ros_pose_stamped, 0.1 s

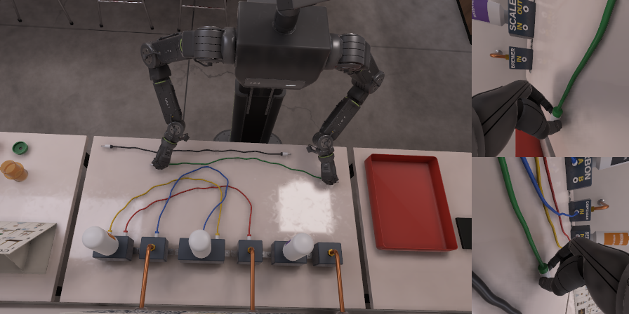R 246 -436 13, 6 -61 -79, 99 10 0, 5, tips 13 26 104, 14 50 105, 5 37 58, -8 34 52, -18 33 47. L 287 320 14, 14 60 -79, -97 23 0, 5, tips 13 -25 104, 13 -49 105, 6 -37 58, -8 -34 52, -17 -32 47. Base. Camera 785 -166 1381, -40 5 -92, -2 100 6
right_pose: {position: {x: 0.2461, y: -0.4356, z: 0.0132}, orientation: {x: 0.634, y: 0.701, z: -0.218, w: 0.243}}
right_gripper: {position: 0.0049}
right_thumb: {thumb_x: 0.0127, thumb_y: 0.0258, thumb_z: 0.1042}
right_index: {index_x: 0.0135, index_y: 0.0496, index_z: 0.1053}
right_middle: {middle_x: 0.0052, middle_y: 0.0369, middle_z: 0.0584}
right_ring: {ring_x: -0.0079, ring_y: 0.0337, ring_z: 0.0520}
right_little: {little_x: -0.0176, little_y: 0.0331, little_z: 0.0473}
left_pose: {position: {x: 0.2875, y: 0.3199, z: 0.0137}, orientation: {x: -0.587, y: 0.741, z: 0.203, w: 0.255}}
left_gripper: {position: 0.0052}
left_thumb: {thumb_x: 0.0129, thumb_y: -0.0254, thumb_z: 0.1040}
left_index: {index_x: 0.0132, index_y: -0.0493, index_z: 0.1053}
left_middle: {middle_x: 0.0056, middle_y: -0.0371, middle_z: 0.0580}
left_ring: {ring_x: -0.0079, ring_y: -0.0338, ring_z: 0.0518}
left_little: {little_x: -0.0171, little_y: -0.0325, little_z: 0.0471}
base: {forward: 0.0000, left: 0.0000, turn_left: 0.000}

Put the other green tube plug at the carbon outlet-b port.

right_pose: {position: {x: 0.2462, y: -0.4356, z: 0.0141}, orientation: {x: 0.632, y: 0.703, z: -0.217, w: 0.243}}
right_gripper: {position: 0.0000}
right_thumb: {thumb_x: 0.0136, thumb_y: 0.0345, thumb_z: 0.1016}
right_index: {index_x: 0.0148, index_y: 0.0407, index_z: 0.1023}
right_middle: {middle_x: 0.0052, middle_y: 0.0368, middle_z: 0.0567}
right_ring: {ring_x: -0.0080, ring_y: 0.0338, ring_z: 0.0507}
right_little: {little_x: -0.0174, little_y: 0.0330, little_z: 0.0460}
left_pose: {position: {x: 0.2875, y: 0.3198, z: 0.0142}, orientation: {x: -0.587, y: 0.741, z: 0.203, w: 0.255}}
left_gripper: {position: 0.0000}
left_thumb: {thumb_x: 0.0138, thumb_y: -0.0348, thumb_z: 0.1015}
left_index: {index_x: 0.0145, index_y: -0.0402, index_z: 0.1023}
left_middle: {middle_x: 0.0055, middle_y: -0.0370, middle_z: 0.0564}
left_ring: {ring_x: -0.0079, ring_y: -0.0339, ring_z: 0.0508}
left_little: {little_x: -0.0165, little_y: -0.0324, little_z: 0.0463}
base: {forward: 0.0001, left: -0.0002, turn_left: 0.000}
